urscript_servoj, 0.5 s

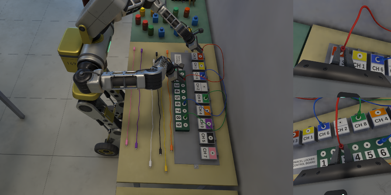R joints 96 -2 -124 89 48 -60 110, 519 55 89, 67 5 -74, 8 -100 0, 13. L joints 86 48 -111 80 51 -37 64, 634 315 89, 66 5 -75, 7 -100 0, 13. Torso joints 432. Base. Camera 381 -786 1205, -5 52 -85, 99 11 0
servoj([1.6749, -0.0383, -2.1718, 1.5493, 0.8447, -1.0531, 1.9184]) # right
rq_move(226) # right
servoj([1.5012, 0.8312, -1.9426, 1.3966, 0.8857, -0.6536, 1.1106]) # left
rq_move(226) # left
set_torso([0.432])
set_base([0.000, 0.000, 0.0000])

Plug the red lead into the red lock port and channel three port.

servoj([1.6367, -0.0450, -2.1845, 1.5239, 0.8144, -1.0459, 1.9280]) # right
rq_move(255) # right
servoj([1.4664, 0.8167, -1.9373, 1.3658, 0.8624, -0.6314, 1.1236]) # left
rq_move(255) # left
